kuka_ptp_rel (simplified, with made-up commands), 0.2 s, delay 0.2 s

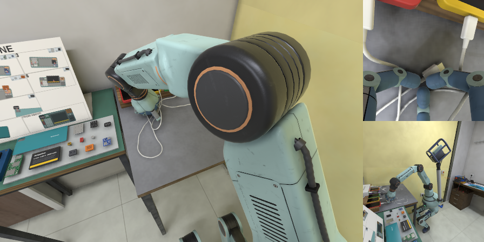R joints -20 19 84 -30 58 141, 578 103 8, 25 -28 -93, -33 -93 19, 10, tips 0 -13 131, 11 6 130, -11 6 131. Torso joints 23. Base. Head -22 47. Camera 96 180 466, 63 -26 -73, -38 -92 0

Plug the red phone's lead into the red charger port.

PTP_REL {A1 -0.04, A2 -0.01, A3 0.13, A4 -0.06, A5 -0.08, A6 0.11}
GRIP(14.0)
SET_thumb({thumb_x 0.0, thumb_y -4.2, thumb_z 2.7})
SET_index({index_x 3.6, index_y 2.2, index_z 3.0})
SET_middle({middle_x -4.3, middle_y 1.9, middle_z 3.1})
